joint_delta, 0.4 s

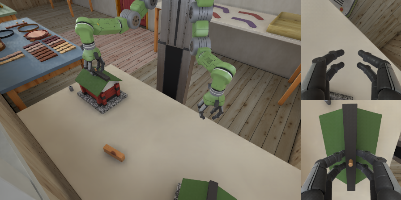R joints 8 -28 79 53 132 131 -48, 457 -254 193, 0 0 -100, -99 15 0, 19, tips 18 -18 146, 18 18 146, -18 17 146, -18 -18 146. L joints 35 -19 40 82 133 130 37, 364 397 111, 0 0 -100, -49 87 0, 33, tips 19 25 146, 18 -24 147, -18 -25 147, -18 25 146. Torso joints 847. Base. Camera 993 434 756, -61 -37 -70, -52 86 0

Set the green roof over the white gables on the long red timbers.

R500504486503509487510493t500501500i500498499m500498500r500502499 L500500500500500500500499t500500500i500500500m500500500r500499500 B500500500
